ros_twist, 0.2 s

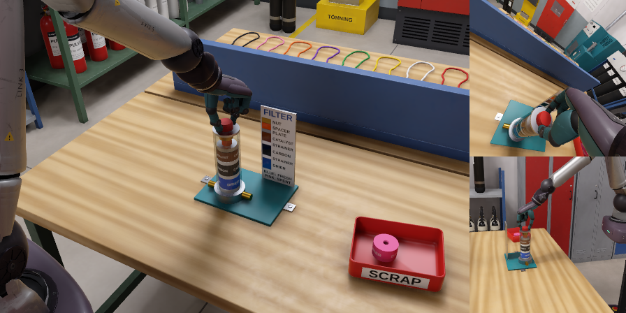R 603 108 205, -1 1 -100, 100 -2 -1, 14, tips 16 27 124, 15 66 125, 7 45 63, -10 42 56, -22 41 51. Base. Camera -23 -532 762, 58 57 -59, 68 -73 -5

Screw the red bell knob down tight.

twist: {linear: {x: -0.004, y: 0.002, z: 0.003}, angular: {x: 0.02, y: 0.02, z: -1.57}}
gripper: {position: 0.000}
thumb: {thumb_x: 0.000, thumb_y: 0.000, thumb_z: 0.000}
index: {index_x: 0.000, index_y: 0.000, index_z: 0.000}
middle: {middle_x: 0.000, middle_y: 0.000, middle_z: 0.000}
ring: {ring_x: 0.000, ring_y: 0.000, ring_z: 0.000}
little: {little_x: 0.000, little_y: 0.000, little_z: 0.000}
cmd_vel: {linear: {x: 0.000, y: 0.000}, angular: {z: 0.00}}
